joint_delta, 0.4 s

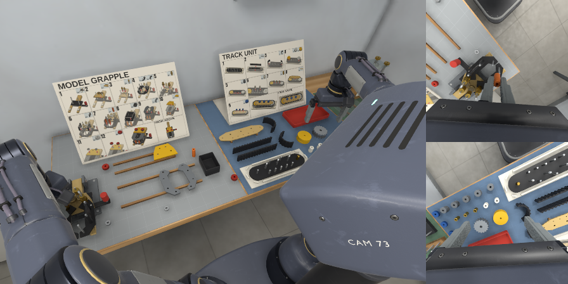R joints 0 12 -28 76 -12 84 -7, 410 -453 162, 0 0 -100, 34 94 0, 110. L joints 6 1 -16 90 -18 82 24, 355 426 159, 0 0 -100, -70 71 0, 13. Torso joints 411. Base. Camera -43 204 749, 61 -29 -73, -39 -92 4

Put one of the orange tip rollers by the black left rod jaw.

L510503491517500473489487 B500500500
